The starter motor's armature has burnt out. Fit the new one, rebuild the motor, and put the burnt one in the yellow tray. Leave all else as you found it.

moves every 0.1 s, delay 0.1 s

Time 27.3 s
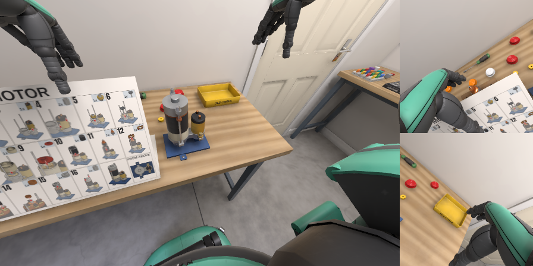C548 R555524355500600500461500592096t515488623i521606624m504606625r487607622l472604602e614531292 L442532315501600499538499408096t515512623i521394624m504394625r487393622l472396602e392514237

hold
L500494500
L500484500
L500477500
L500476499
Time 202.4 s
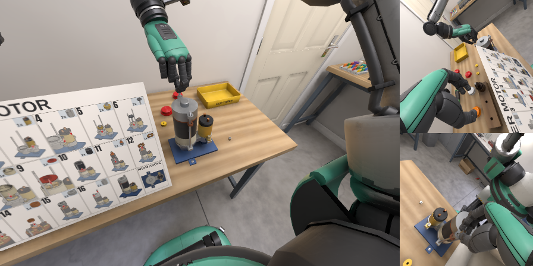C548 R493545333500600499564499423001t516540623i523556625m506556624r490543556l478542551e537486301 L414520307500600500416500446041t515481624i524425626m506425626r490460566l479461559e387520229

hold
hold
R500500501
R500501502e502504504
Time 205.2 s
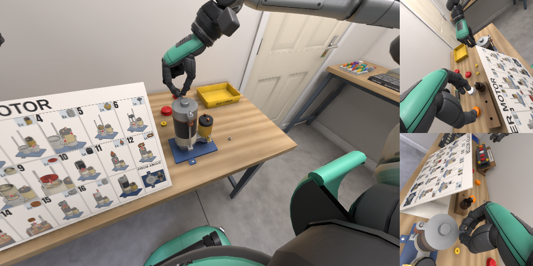C548 R494550333500600500401500512001t516539623i523556625m506554624r490543556l478542551e595501301 L414520307500600500416500446041t515481624i524425626m506425626r490460566l479461559e387520230

R499500500500547500500e501477484
R499500500500545500500e494485494
R499500500500545500500e490495504
R499500500499549499500e480497512
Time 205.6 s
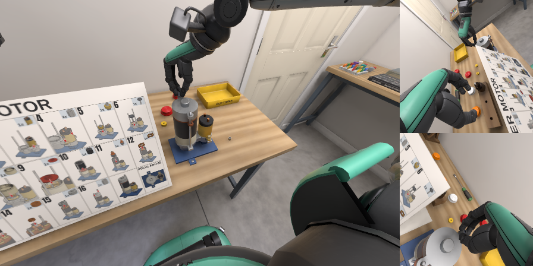C548 R494550332499600500430499571001t516539623i523556625m506554624r490543556l478542551e595495297 L414520307500600500416500446041t515481624i524425626m506425626r490460566l479461559e387520230

R499500500499555499500e466491515
R498500501500558499500
R499500501500559499500
R499500501500559499500
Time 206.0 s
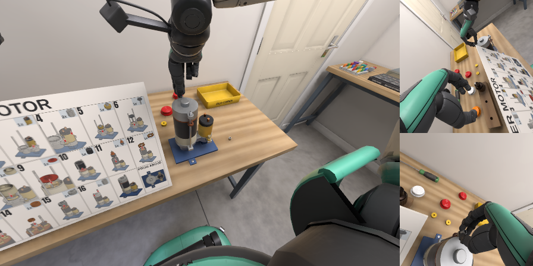C548 R493550332499600500503500600001t516539623i523555625m506554624r490543556l478542551e578488302 L414520307500600500416500446041t515481624i524425626m506425626r490460566l479461559e387520230

R500501501500559499500
R500501501500558499500t502510497m500499500e444488498
R500500501499558499500
R501500501499559499500e455502500
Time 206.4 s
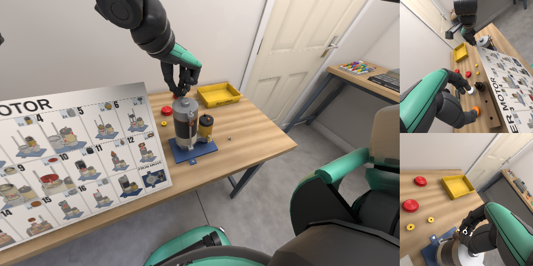C548 R493549333500600501577500564001t516539623i523555625m506554625r490543556l478542551e555484302 L414520307500600500416500446041t515481624i524425626m506425626r490460566l479461559e387520230

R501501501499559499500e459502497
R501501501499558500500e465504497
R501501501499556500500e473506499
R501501501499537500500
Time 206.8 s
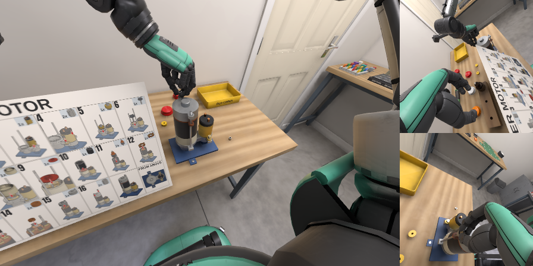C548 R493549333500600501599500485001t516539623i523555625m506554624r490543556l478542551e541485301 L414520307500600500416500446041t515481624i524425626m506425626r490460566l479461559e387520230

R501500500499515500500e493501499
hold
hold
Rt501508497i500497499
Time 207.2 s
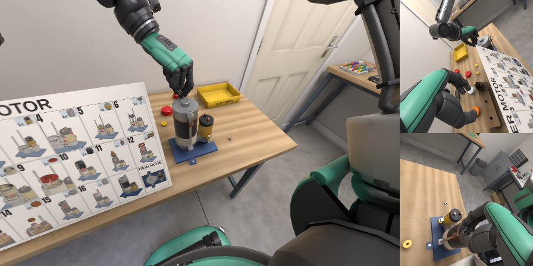C548 R493549333501600500596499472001t516539623i523555625m506554625r490543556l478542551e539485301 L414520307500600500416500446041t515481624i524425626m506425626r490460566l479461559e387520229

R501500500499498501500t500503499i500499500m500499500
R501499500500490501500t500499500i500501500m500501500
R501498500500480501500t500499500
R501498500499464501500t500498500i500502500m500503500
R501498499499450500500t500498500i500503500m500503500e521485492
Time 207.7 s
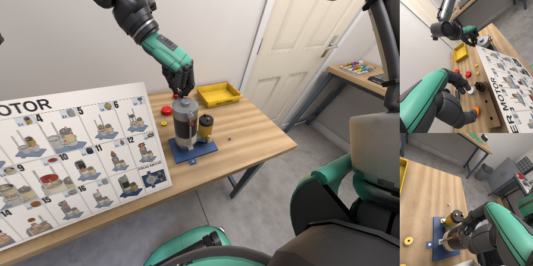C548 R493549333500600500600500493004t516536624i523556625m506555625r490543556l478542551e542483300 L414520307500600500416500446041t515481624i524425626m506425626r490460566l479461559e387520230

R500498499500443500500t500498500i500503500m500503500
R500498498500442500500
R501499498500442501500e548502504
R501499499500442501500t499499500i500502500m500503500r500498503l500498503e555512508
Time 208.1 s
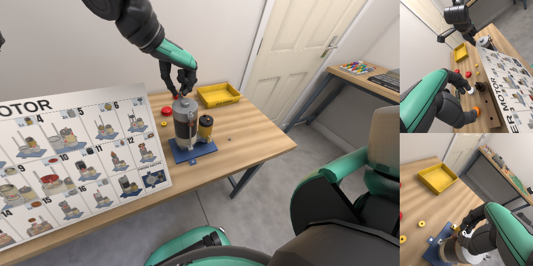C548 R493549333501600500580500560010t516534624i523559625m506559625r490543556l478542551e552480298 L414520307500600500416500446041t515481624i524425626m506425626r490460566l479461559e387520230

R501500500500442501500t499498500r500499503l500499503e559524512
R501500500500442500500r500498506l501498506
R501499500501443500500i500501501r500499503l500499504
R501499500501443501500r500500502l500500503e552532498
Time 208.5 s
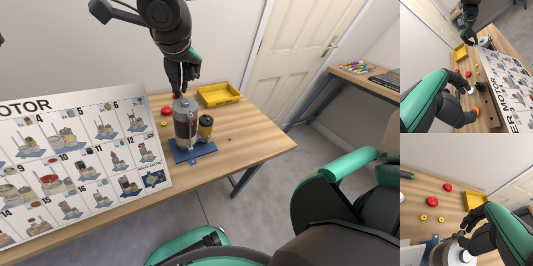C548 R493549332501600500496500600014t515532624i523561625m506561625r490541561l478540556e582491302 L414520307500600500416500446041t515481624i524425626m506425626r490460566l479461559e387520229

R501500500500445501500r500500502l500500502
R501501501499447501500
R501501502499448500500r500500502
R500501503500449500500r500500502l501500501
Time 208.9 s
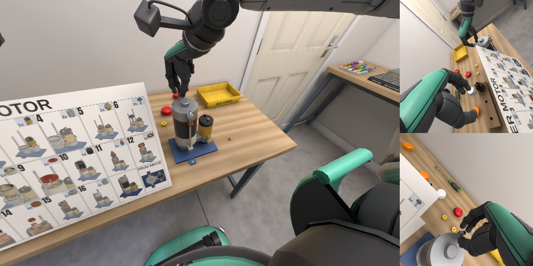C548 R493549332500600500432500574014t515532624i523562626m506562625r490541563l478540558e595501301 L414520307500600500416500446041t515481624i524425626m506425626r490460566l479461559e387520230

R500500502500449501500e501531512
R500500502499448501500e489533519
R500501502498445500500r500499501l500499501
R499501501499443500500
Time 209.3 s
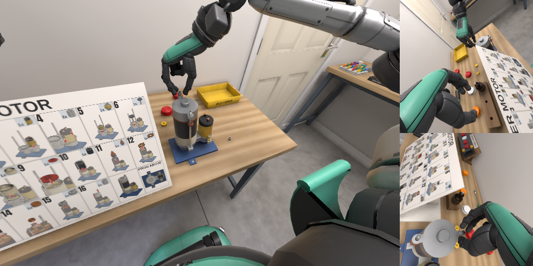C548 R493548333500600501400500498014t515532624i523562626m506562625r490541565l479540559e593516308 L414520307500600500416500446041t515481624i524425626m506425626r490460566l479461559e387520230

R499500500499442501500
R499500499499442500500
R499500499500441500500e447499517
R498501499500441500500e444492512
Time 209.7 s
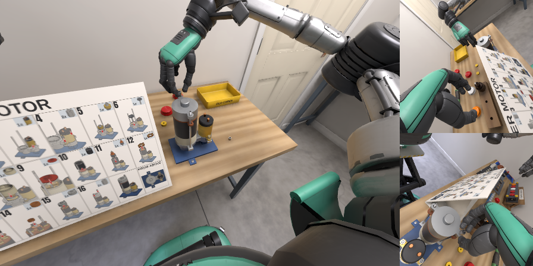C548 R493548333500600500435500424014t515532624i523562626m506562625r490540566l478539560e575519316 L414520307500600500416500446041t515481624i524425626m506425626r490460566l479461559e387520229

R498500499500446499500
R499501499500454499500e458495503
R499501499501460499500e466475495 Le500502501
R499501499501462499500e467453486
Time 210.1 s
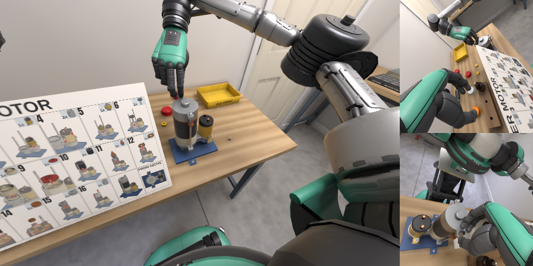C548 R493549333499600499497499400014t515532624i523562626m506562625r490540566l478539560e560517318 L414520307500600500416500446041t515481624i524425626m506425626r490460566l479461559e387520229

R500499499501461500500e465443477
R501501500501460500500e464450473
R501500501500467500500e472467478
R501500501500482499500
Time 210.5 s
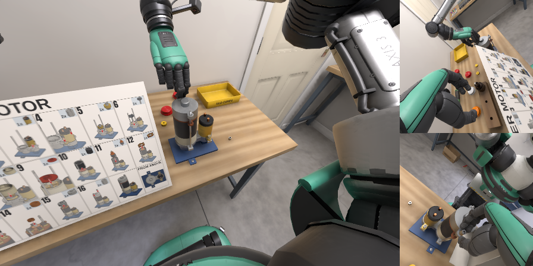C548 R493549333500600500557500418014t515532624i523562626m506562625r490540566l478539560e544494308 L414520307500600500416500446041t515481624i524425626m506425626r490460566l479461559e387520230

hold
hold
hold
Rt500503501i500494500m500496501
